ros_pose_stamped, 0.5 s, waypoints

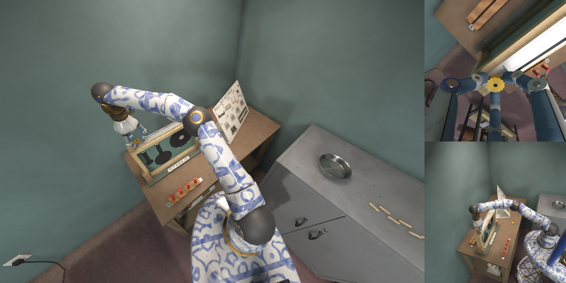R 504 387 315, 1 0 -100, -65 -76 0, 27, tips 0 -21 147, 19 11 147, -19 11 147. Base. Camera 14 134 834, 61 -14 -78, -22 -97 0
pose: {position: {x: 0.5043, y: 0.3873, z: 0.3147}, orientation: {x: -0.937, y: 0.349, z: -0.002, w: 0.002}}
gripper: {position: 0.0272}
thumb: {thumb_x: 0.0000, thumb_y: -0.0211, thumb_z: 0.1469}
index: {index_x: 0.0189, index_y: 0.0107, index_z: 0.1470}
middle: {middle_x: -0.0192, middle_y: 0.0108, middle_z: 0.1465}
base: {forward: 0.0000, left: 0.0000, turn_left: 0.000}

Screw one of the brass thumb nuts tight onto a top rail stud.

pose: {position: {x: 0.5038, y: 0.3873, z: 0.3140}, orientation: {x: -0.700, y: 0.714, z: -0.002, w: 0.000}}
gripper: {position: 0.0080}
thumb: {thumb_x: 0.0000, thumb_y: -0.0075, thumb_z: 0.1405}
index: {index_x: 0.0010, index_y: 0.0010, index_z: 0.1369}
middle: {middle_x: -0.0021, middle_y: 0.0013, middle_z: 0.1375}
base: {forward: 0.0001, left: 0.0000, turn_left: 0.000}
